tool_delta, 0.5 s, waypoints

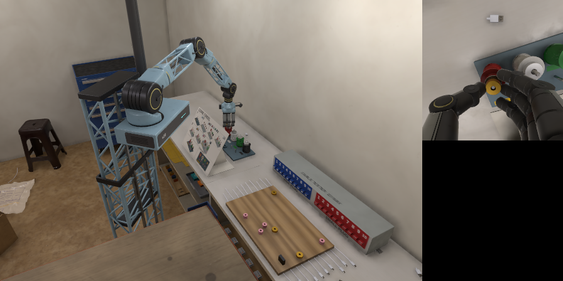R 96 1045 1893, -1 100 0, 9 0 -100, 24, tips 0 -24 176, 30 16 176, 0 23 178, -30 18 177. Base. Camera 1156, -1 53 85, 100 2 0

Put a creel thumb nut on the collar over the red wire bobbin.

R503502501500500510501t500499500i500500500m500501499r500500500 B500500500
